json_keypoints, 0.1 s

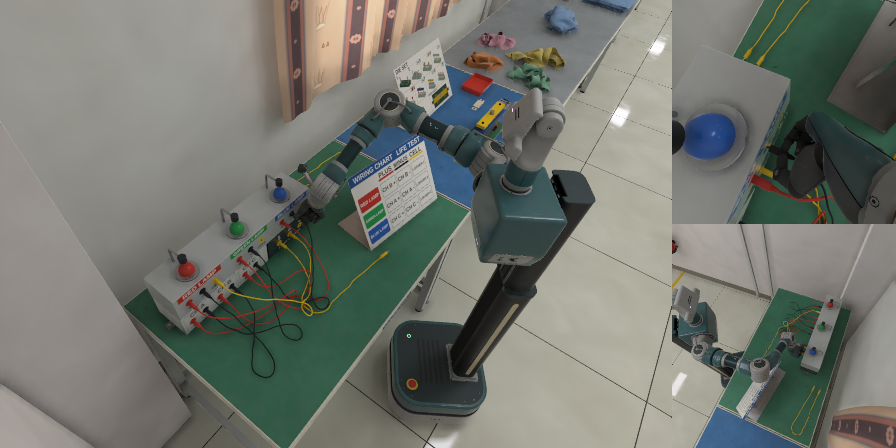R 629 -172 127, 64 22 -74, -41 -71 -57, 0, tips 18 34 106, 19 54 109, 7 45 63, -10 43 56, -22 42 51. Base. Camera 499 803 1249, 0 -65 -76, -100 -5 5
{"arm": {"points": [552.8, -199.1, 215.8, 633.5, -165.0, 133.2, 625.1, -179.3, 121.6], "thumb": [18.3, 34.2, 106.5], "index": [18.6, 54.4, 109.1], "middle": [6.8, 44.6, 63.5], "ring": [-10.3, 43.0, 56.1], "little": [-21.9, 41.9, 51.1]}, "base": [0.0, 0.0, 0.000]}

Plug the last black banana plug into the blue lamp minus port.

{"arm": {"points": [560.5, -205.1, 218.1, 641.6, -171.4, 135.8, 633.4, -185.5, 124.3], "thumb": [21.1, 55.8, 92.6], "index": [24.6, 32.3, 91.0], "middle": [6.8, 44.3, 63.3], "ring": [-10.5, 43.3, 55.9], "little": [-21.2, 41.0, 51.4]}, "base": [0.2, 0.1, 0.000]}
